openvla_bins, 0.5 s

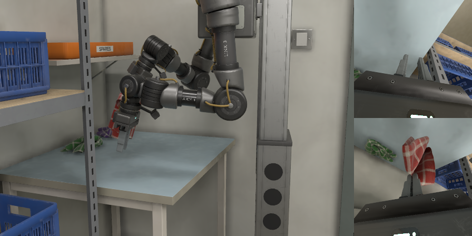R -192 -92 1562, -55 82 15, 43 43 -79, 2. L -182 95 1353, -22 95 23, -21 18 -96, 26. Base. Camera 1236, -1 -98 -18

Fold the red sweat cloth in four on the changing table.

119 107 131 158 67 137 7 128 128 128 128 128 128 60 128 128 128
